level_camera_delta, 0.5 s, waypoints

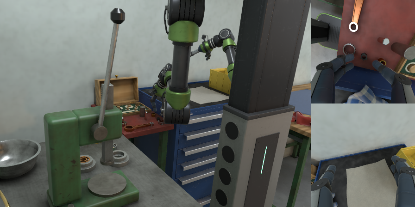R 273 297 1777, -31 64 70, 91 0 40, 126, tips 0 -75 146, 12 74 147, -12 74 147. L 49 536 1435, 0 100 0, -67 0 74, 43, tips 0 31 145, 12 -29 147, -12 -29 147. Base. Camera 1489, 2 33 95, 100 -6 0

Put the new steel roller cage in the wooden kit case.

R500500500500500500500i500500500m500500500 L512508463497465497503t500502500i500498500m500498500 B500500500
